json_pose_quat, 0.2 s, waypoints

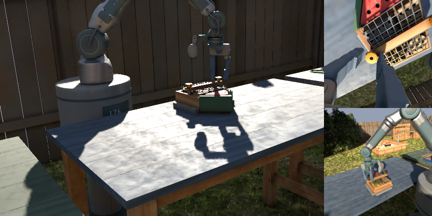R 437 347 874, -3 -3 -100, -86 -50 4, 37. Base. Camera 1367 -916 1191, -68 68 -28, 71 70 -5
{"arm": {"position": [0.437, 0.347, 0.874], "rotation": [0.021, 0.867, -0.498, -0.008], "gripper": 0.037}, "base": [0.000, 0.000, 0.000]}

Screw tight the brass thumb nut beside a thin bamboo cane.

{"arm": {"position": [0.444, 0.341, 0.874], "rotation": [0.030, 0.967, -0.253, -0.001]}}
